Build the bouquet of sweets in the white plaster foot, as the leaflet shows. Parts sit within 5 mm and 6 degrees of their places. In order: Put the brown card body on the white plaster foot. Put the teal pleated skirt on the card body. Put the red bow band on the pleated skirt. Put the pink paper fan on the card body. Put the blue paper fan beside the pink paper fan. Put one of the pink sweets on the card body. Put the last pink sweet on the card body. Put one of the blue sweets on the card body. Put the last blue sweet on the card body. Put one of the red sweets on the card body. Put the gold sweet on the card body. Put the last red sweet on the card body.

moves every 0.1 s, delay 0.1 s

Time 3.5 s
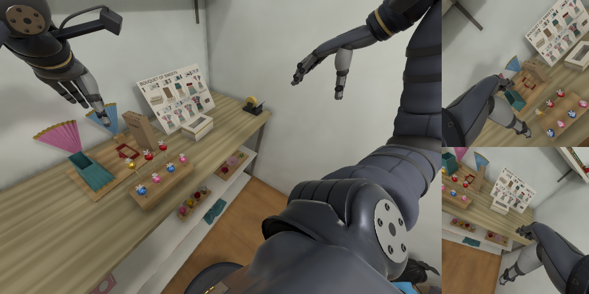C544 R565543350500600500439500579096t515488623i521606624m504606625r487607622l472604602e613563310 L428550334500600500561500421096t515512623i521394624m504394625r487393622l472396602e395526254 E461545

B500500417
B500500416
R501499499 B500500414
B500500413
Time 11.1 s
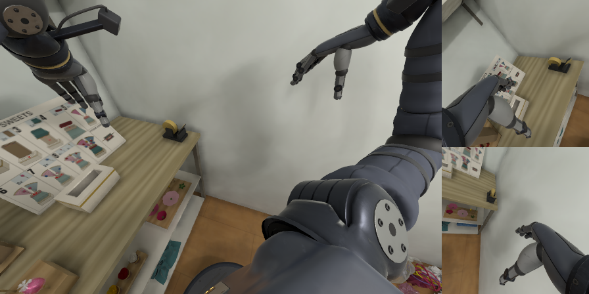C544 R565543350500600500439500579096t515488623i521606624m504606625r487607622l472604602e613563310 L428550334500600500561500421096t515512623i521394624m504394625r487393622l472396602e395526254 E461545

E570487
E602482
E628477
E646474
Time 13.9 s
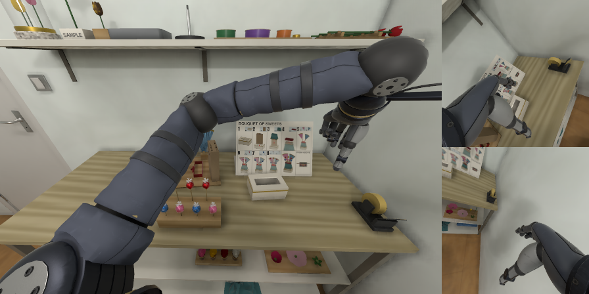C531 R631547203500600500558500581096t515488623i521606624m504606625r487607622l472604602e607567145 L575554329500600500442500419096t515511623i524398625m506396625r490460567l479461561e489530337 E534532

R494514505504500503500 L487504511500503500500t500489500i500504500m500511500
R491523509506500505500 L478507519500505500500t500494500i500503500m500505500
R488532514507501508500 L469509527500507500500t500497500m500501500
R487538518504502510500 L463510532500509500500t500490500i499507500m500504500r500499498l500500499
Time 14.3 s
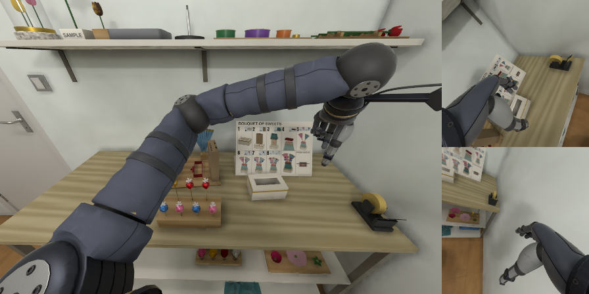C531 R629553205496600505558498581096t515488623i521606624m504606625r487607622l472604602e603571142 L570556334500600500439500421071t515496624i524410625m506410625r490460567l479461560e482533341 E534532

R487540521498504510500e491512495 L461512534500510501500t500499500i500501500m500502500r500500499l501500500e451517514
R489540523492505509500e501506503 L460513535500510501500i500499500l500500501e450517510
R492540525488506508500e509498507 L460512535500510500500r500500501l500500501e451519507
R493541526486506507500e514492510 L460512535500510500500e453520504
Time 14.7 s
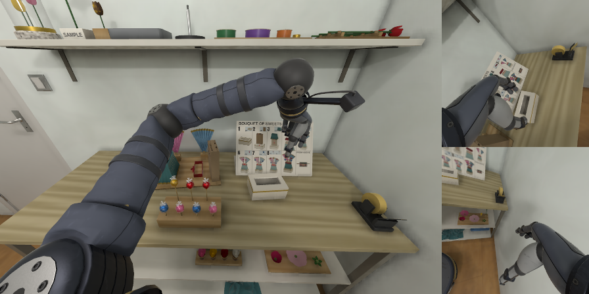C531 R623570214482598504562508578096t515488623i521606624m504606625r487607622l472604602e599577139 L554561348499600501428500430065t515493624i524413625m506412625r490460566l479461559e463540348 E534532

R492542527485506505500e517489513 L460512535500511500500e457520500
R492541527486506504500e520487517 L460512536500511500500e458517497
R493541526486506503500e521486518 L460512536500511500500
R494537523488505502500e520484520 L460512535500510500500
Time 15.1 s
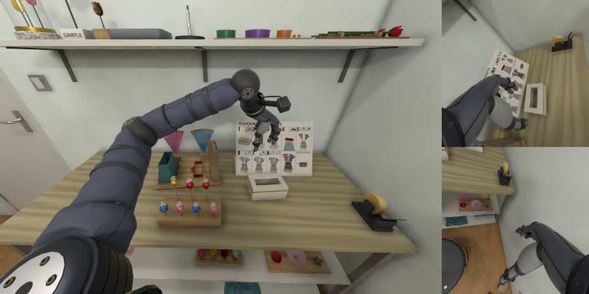C531 R620588225472595486567530568096t515488623i521606624m504606625r487607622l472604602e606572145 L537566364500600501418500443067t515494624i524412625m506412625r490460566l479461560e443549348 E534532

R494529519491504502500 L461513535500510500500
R496520513494503501500 L461513535500511500500
R498511507497502500500 L461513536500511500500
R499505502 L461514536500511500500
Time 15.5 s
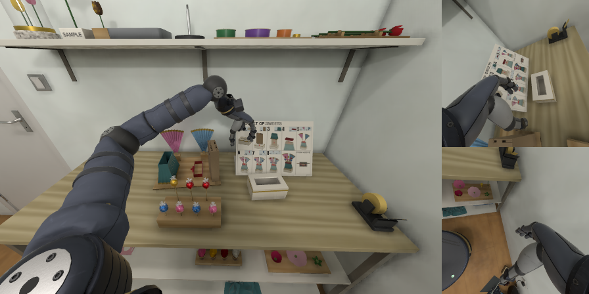C531 R618601232468591473570542558096t515488623i521606624m504606625r487607622l472604602e613565152 L521571379500600501410500456067t515494624i524412625m506412625r490460566l479461560e429554345 E534532

L462516535500511500500
L463517535500510500500
L465517534500509500500e498503499
L470516531500509500500e501501500
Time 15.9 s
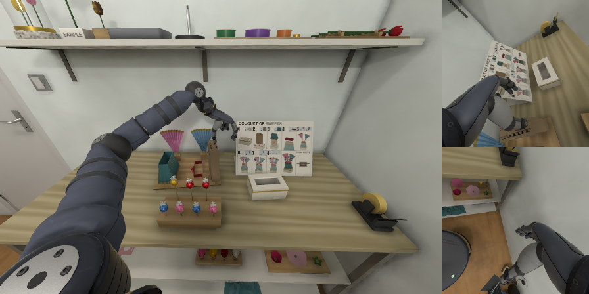C531 R617602233468591473570542557096t515488623i521606624m504606625r487607622l472604602e614565153 L505578395500600500404500471067t515494624i524412625m506412625r490460566l479461560e424559344 E534532

L476513524501507500500
L484510516501504501500
L492505509500502501500
L497501504500501500500
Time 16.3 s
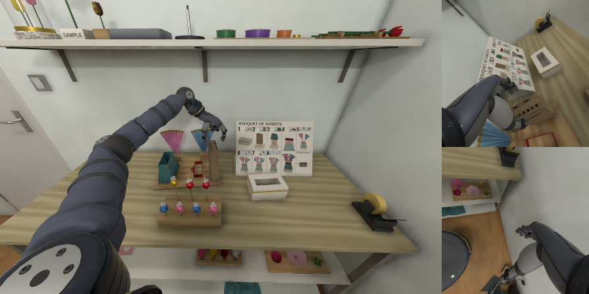C531 R617602233468591473570542558096t515488623i521606624m504606625r487607622l472604602e614565153 L494584406500600500402500481067t515494624i524412625m506412625r490460566l479461560e425560344 E534532

L499500501
hold
hold
hold
L500501500
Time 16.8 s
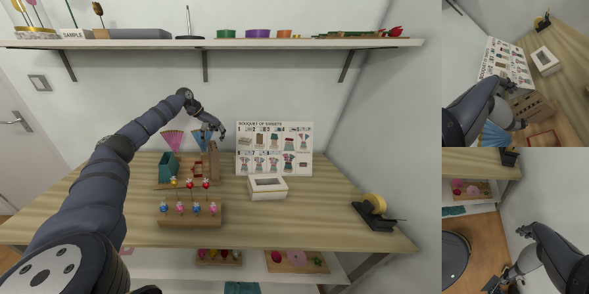C531 R617602233468591473570542558096t515488623i521606624m504606625r487607622l472604602e614565153 L493585407500600500402501482067t515494624i524412625m506412625r490460566l479461560e426560344 E534532

L500502500
L500507500
L500512500
L500518501501500501500
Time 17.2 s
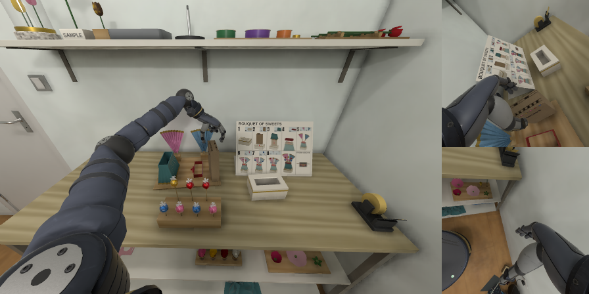C531 R617602233468591473570542558096t515488623i521606624m504606625r487607622l472604602e614565153 L493587407500600500402500482067t515494624i524412625m506412625r490460566l479461560e426561344 E534532

L500521501
L500521500
L500518500
L500514500
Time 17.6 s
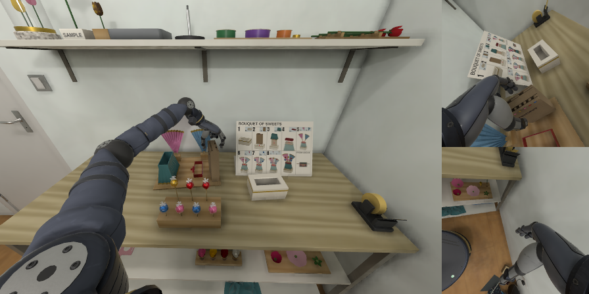C531 R617602233468591473570542558096t515488623i521606624m504606625r487607622l472604602e614565153 L493595407499600501402500482067t515494624i524412625m506412625r490460566l479461560e424564344 E534532

L500509500
L500505500
L500502500
hold
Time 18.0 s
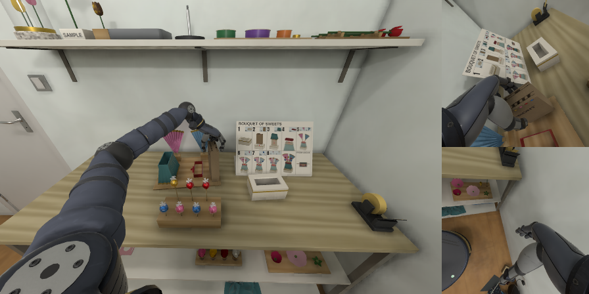C531 R617602233468591473570542558096t515488623i521606624m504606625r487607622l472604602e614565153 L493599408500600501402500482067t515494624i524412625m506412625r490460566l479461560e424565343 E534532

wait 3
Lt500494500i500505500m500505500
hold
Li500505500m500505500
Lt500495500i500505500m501505500
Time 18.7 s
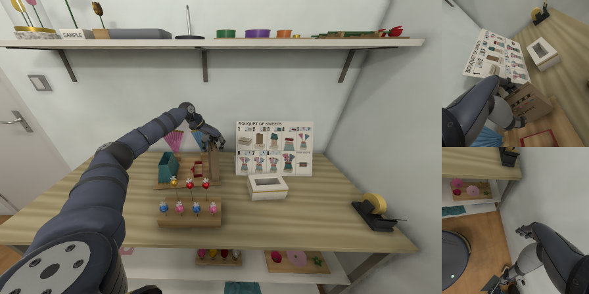C531 R617602233468591473570542558096t515488623i521606624m504606625r487607622l472604602e614565153 L493599408500600501402500482058t515490624i524416625m506416625r490460566l479461560e424565343 E534532

Li500505500m501505500
Lt500496500i500505500m500505500
Lt500496500i500505500m500505500
Lt500496500i500505500m500505500
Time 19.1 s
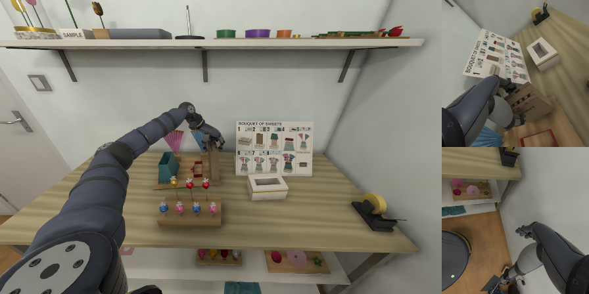C531 R617602233468591473570542558096t515488623i521606624m504606625r487607622l472604602e614565153 L493599408500600501402500482048t515485624i524422625m506422625r490460566l479461560e424565343 E534532

Lt500496500i500505500m500505500
Lt500496500i500505500m500505500
Lt500496500i500505500m500505500
Lt500501500i500505500m500502500
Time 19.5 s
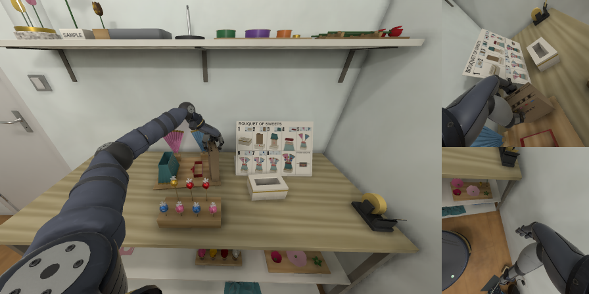C531 R617602233468591473570542558096t515488623i521606624m504606625r487607622l472604602e614565153 L493599408500600501402500482038t515481624i524428626m506428626r490460566l479461560e424565343 E534532

Lt500495499i500502499m500502499r500500499l500500499
Lt501487498i499504499m500505498r500500497l500500498
Lt501478495i499507498m499508497l501500497
Li499509498m499509497r500500497
L500499500t501480496i499511498m499510497r500500497l501499497
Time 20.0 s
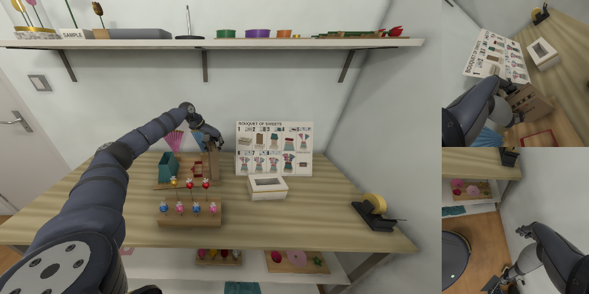C531 R617602233468591473570542558096t515488623i521606624m504606625r487607622l472604602e614565153 L493599408500600501402500482035t515480624i523429625m506429625r490460564l479461558e424565343 E534532

L500498500r500500497
L500494500r500500497l500500498
L501488499500499500500t502480495m500510497r500500497l500500498
L503481499500497500500
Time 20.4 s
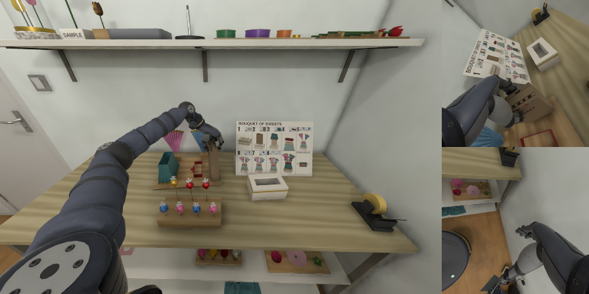C531 R617602233468591473570542558096t515488623i521606624m504606625r487607622l472604602e614565153 L493598408499600501402500482035t515480624i523430626m506430625r490460560l479460555e424565343 E534532

L505475498500494500500r500499497l500499498
L509472496500490500500
L514472495500485500500e499488500
Re500503500 L518474493500482500500r499499499l500499499e500487501
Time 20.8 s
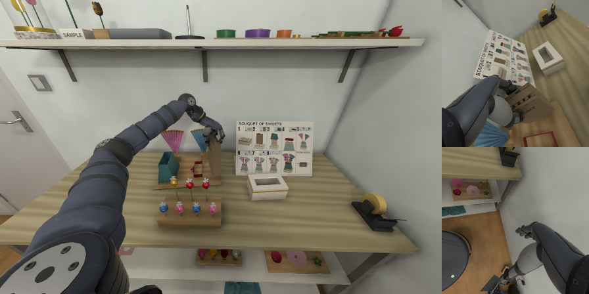C531 R617602233468591473570542558096t515488623i521606624m504606625r487607622l472604602e614565153 L496589407499600501404500473035t515479624i523430626m506430625r490459557l479459552e424562344 E534532

L521477492500482500500
L523481490500481500500
L526483489500481499500t501480495r500498499l500499499
L527486488500481500500
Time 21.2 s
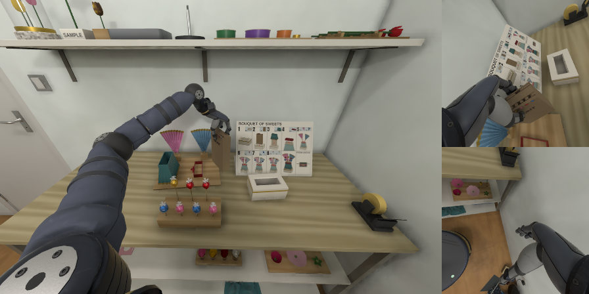C531 R617602233468591473570542558096t515488623i521606624m504606625r487607622l472604602e614565153 L504579403499600501415500448035t515479624i523430626m506430625r490458556l478459552e426557344 E534532

L529489487500481500500
L531491487500480500500
L532493486500480500500
L533495485500481500500e526489506
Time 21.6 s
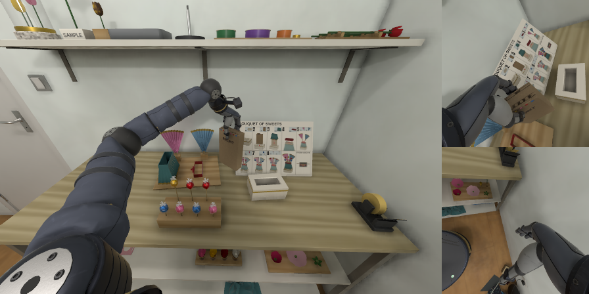C531 R617602233468591473570542558096t515488623i521606624m504606625r487607622l472604602e614565153 L516574398499600500433500426035t515479624i524430626m506430625r490457556l478458551e433554347 E534532

L534497484500481500500e531489506
L534499484500481500500e534489505
L535502484500481500500
L536503484500481500500
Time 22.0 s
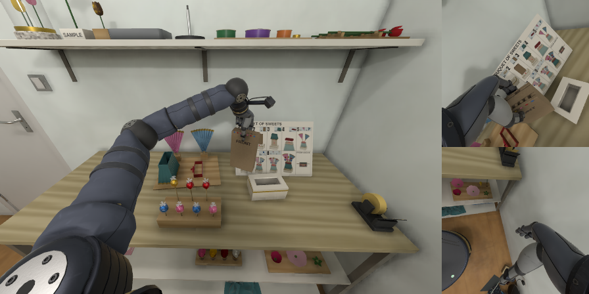C531 R617602233468591473570542558096t515488623i521606624m504606625r487607622l472604602e614565153 L531572391499600500457500410035t515479624i524430626m506430625r490457556l478458551e446550349 E534532

L536506483500481500500
L535507484500481500500
L534509484500481500500
L530508486500484500500
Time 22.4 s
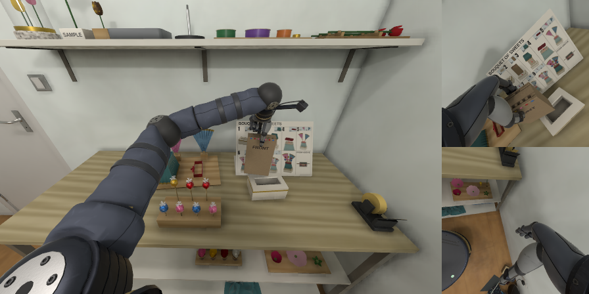C531 R617602233468591473570542558096t515488623i521606624m504606625r487607622l472604602e614565153 L546575384499600500484500401035t515479624i524430626m506430625r490457556l478458551e464547349 E534532

L523508489500488500500
L515505493500492500500
L507502497500495500500
L502500499
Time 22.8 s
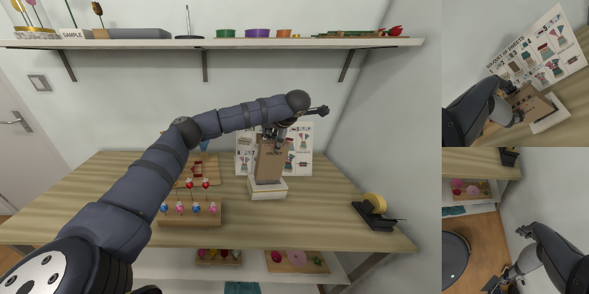C531 R617602233468591473570542558096t515488623i521606624m504606625r487607622l472604602e614565153 L556578379499600500503500400035t515479624i524430626m506430625r490457556l478458551e478548346 E534532

L500500500
hold
hold
hold
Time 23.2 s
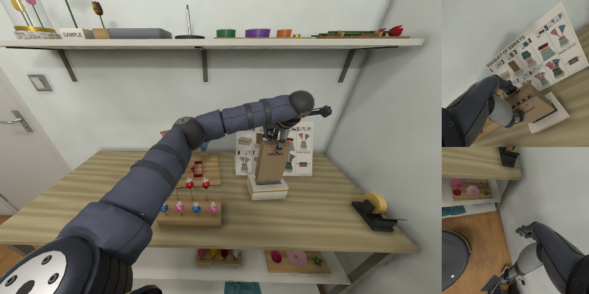C531 R617602233468591473570542558096t515488623i521606624m504606625r487607622l472604602e614565153 L557578378499600500505500400035t515479624i524430626m506430625r490457556l478458551e479548346 E534532

L500501500
L500503500
L500505501e498499500
L500507501
L500508501500500499500
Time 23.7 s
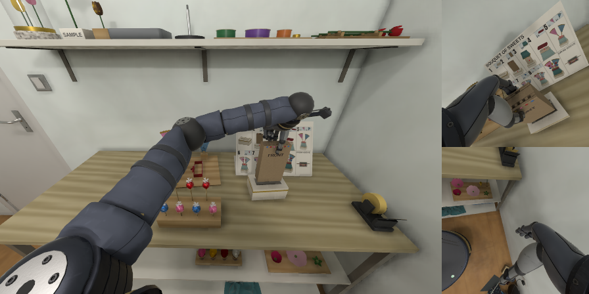C531 R617602233468591473570542558096t515488623i521606624m504606625r487607622l472604602e614565153 L557580378499600500505500400035t515479624i524430626m506430625r490457556l478458551e479548346 E534532

L500510500
L500509500
L500508500
L500507500
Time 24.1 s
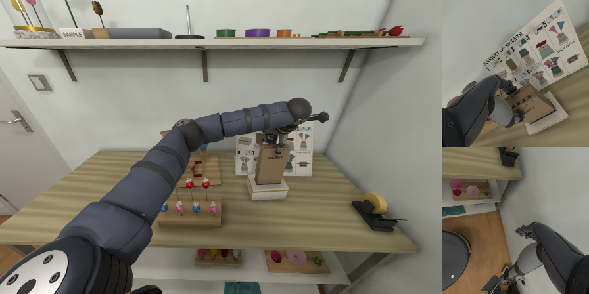C531 R617602233468591473570542558096t515488623i521606624m504606625r487607622l472604602e614565153 L557583379500600500505500400035t515479624i524430626m506430625r490457556l478458551e479549346 E534532

L499506500
L499505500
hold
hold
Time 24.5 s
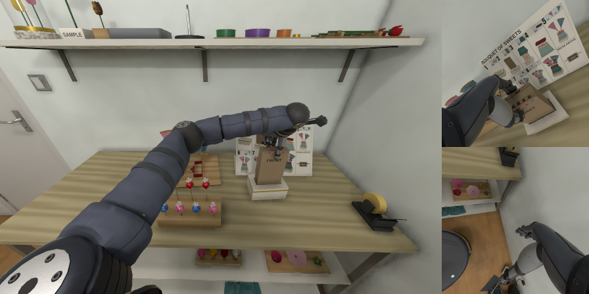C531 R617602233468591473570542558096t515488623i521606624m504606625r487607622l472604602e614565153 L557586379500600500505500400035t515479624i524430626m506430625r490457556l478458551e478551347 E534532

hold
L500500500
L500501500
L500504500
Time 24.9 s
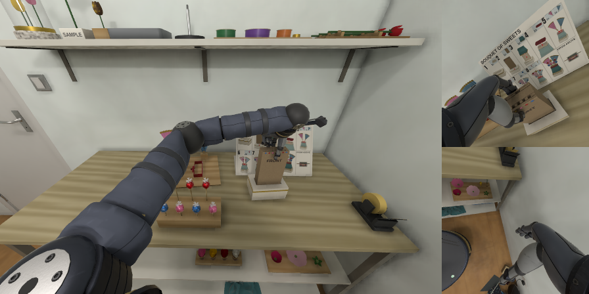C531 R617602233468591473570542558096t515488623i521606624m504606625r487607622l472604602e614565153 L557587379500600500505500400035t515479624i524430626m506430625r490457556l478458551e478551347 E534532

L500507500
L500510500
L500511499
L500511500
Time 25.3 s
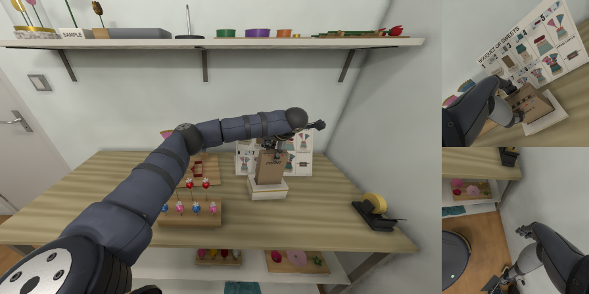C531 R617602233468591473570542558096t515488623i521606624m504606625r487607622l472604602e614565153 L557590379500600500505500400035t515479624i524430626m506430625r490457556l478458551e478553347 E534532

L500510500
L500508500
L500505500
L499502500
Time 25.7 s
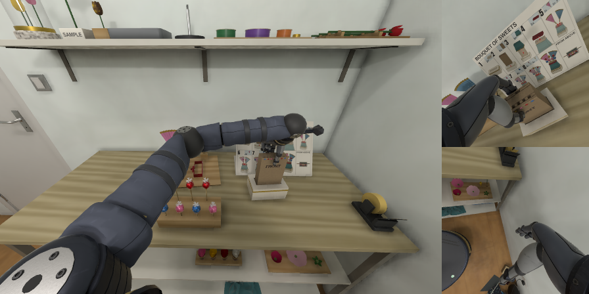C531 R617602233468591473570542558096t515488623i521606624m504606625r487607622l472604602e614565153 L557594379500600500505500400035t515479624i524430626m506430625r490457556l478458551e478555347 E534532

L499501499
hold
L500501500
hold
hold
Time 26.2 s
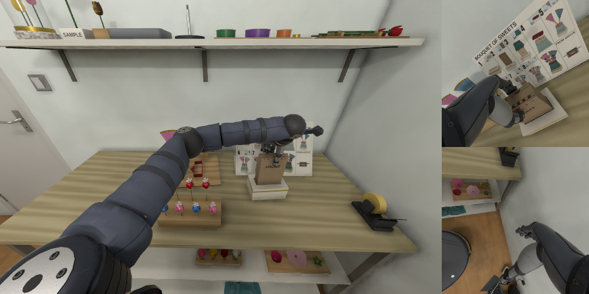C531 R617602233468591473570542558096t515488623i521606624m504606625r487607622l472604602e614565153 L557594379500600500505500400035t515479624i524430626m506430625r490457556l478458551e478556347 E534532

Lt501485497i499508498m500507498
Lt500495499i500503499m500503499
Lt500501500i500499500m500499500
Lt500502500i500498500m500498500
Lt500503500i500497500m500497500
L500500500t500504500i500496500m500496500
Lt500510500i500488500m500488500r500502504l501502503
Lt500508500l501503504
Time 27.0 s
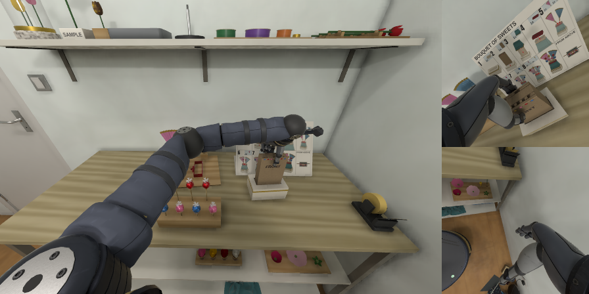C531 R617602233468591473570542558096t515488623i521606624m504606625r487607622l472604602e614565153 L557595379500600500505500400042t515483624i524426625m506426625r490457556l478458551e478556347 E534532

Lt500505500m500493500r500502507l500501503
Lr500500504l501502503
Lr500500504l501502503
Ll501502503
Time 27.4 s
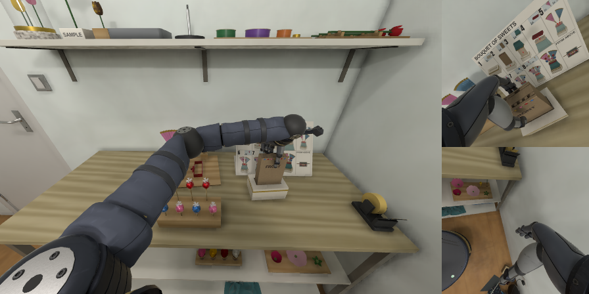C531 R617602233468591473570542558096t515488623i521606624m504606625r487607622l472604602e614565153 L557595379500600500505500400060t515491624i524416626m506416625r490459562l478460555e478556347 E534532

Lr500500502l500500502
Lr500500502
Ll500499501
Lt500504500i500496500m500496500r500501501
L500499500t500507500i500493500m500493500l500500501
L500497500l500500501
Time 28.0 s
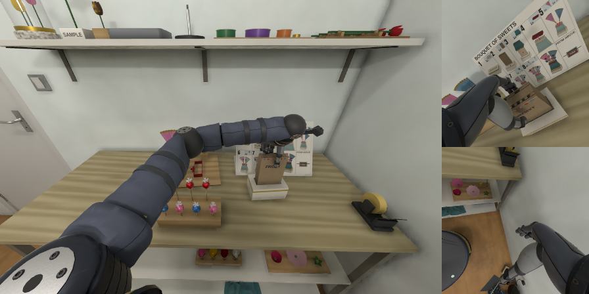C531 R617602233468591473570542558096t515488623i521606624m504606625r487607622l472604602e614565153 L557594379500600500505500400062t515492624i524415626m506415625r490459566l479461559e478556347 E534532

L500491500
L499484500
L497476500e498485499
L494472501501498499500
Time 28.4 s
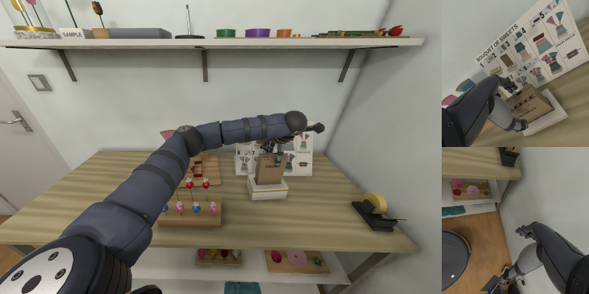C531 R617602233468591473570542558096t515488623i521606624m504606625r487607622l472604602e614565153 L557591379500600500505500400074t515498624i524409626m506409625r490460566l478461560e478554347 E534532

L485470504503495497500
L476473506504493495500
L465478510506490493500
L458483514506488492500
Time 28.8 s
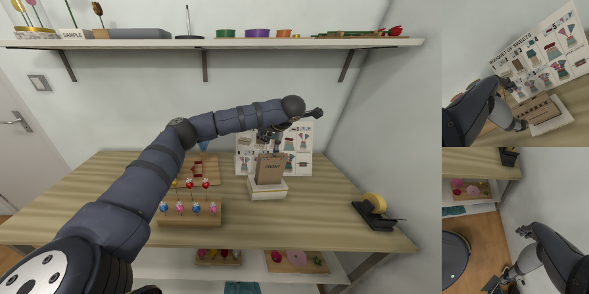C531 R617602233468591473570542558096t515488623i521606624m504606625r487607622l472604602e614565153 L551579381504600503511503401074t515498624i524409626m506409625r490460566l478461560e472548348 E534532

L454488517506486491500e459500503
L453493519505485492500e459502501
L452498520505485492500e459505499
L451503521504484492500
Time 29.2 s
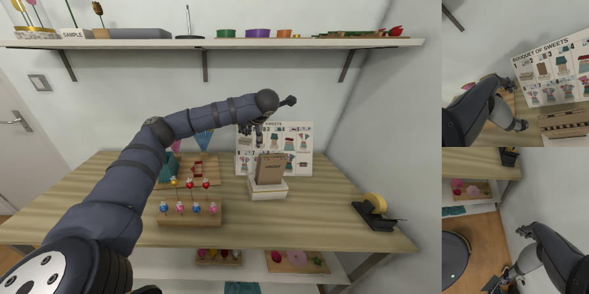C531 R617602233468591473570542558096t515488623i521606624m504606625r487607622l472604602e614565153 L533573388515598514531509405074t515498624i524409626m506409625r490460566l478461560e456549349 E534532

L451507521502484493500
L452510521501484494500
L452513519500483495500
L451514517500483495500e470506492
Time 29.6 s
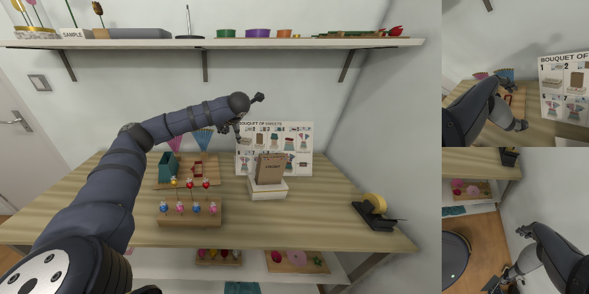C531 R617602233468591473570542558096t515488623i521606624m504606625r487607622l472604602e614565153 L513576398522595522553508416074t515498624i524409626m506409625r490460566l478461560e440553348 E534532

L451516514500483496500
L451517512499482497500
L452518509498482497500
L452518507498482498500
